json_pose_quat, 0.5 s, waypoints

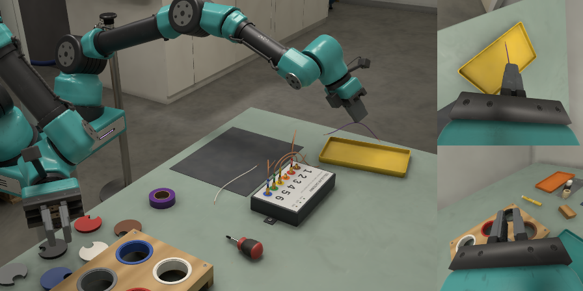R 609 -575 169, 72 -68 -15, -69 -73 0, 14. L 939 188 118, 55 13 -82, 67 -66 34, 0. Camera 1147 -1067 684, -39 79 -47, 90 43 -2
{"right": {"position": [0.609, -0.575, 0.169], "rotation": [0.241, 0.704, -0.280, 0.607], "gripper": 0.014}, "left": {"position": [0.939, 0.188, 0.118], "rotation": [0.061, 0.863, 0.408, 0.292], "gripper": 0.000}}

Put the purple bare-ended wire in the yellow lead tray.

{"left": {"position": [0.971, 0.178, 0.062], "rotation": [-0.050, 0.925, 0.151, 0.346]}}
